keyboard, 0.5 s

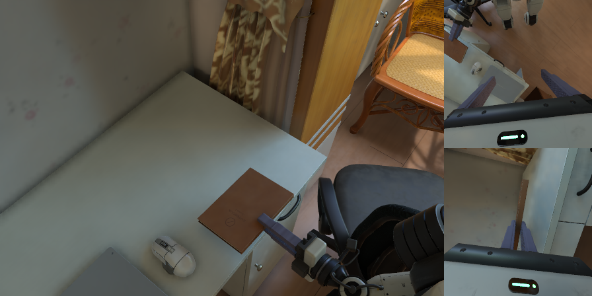R 102 936 463, -70 14 70, 10 99 -10, 14. L -52 585 47, 0 100 0, 10 0 -100, 128. Camera 1777, 0 80 59, 100 0 0

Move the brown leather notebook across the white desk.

R> a55 r9 w62 k9 e13 l8 x14
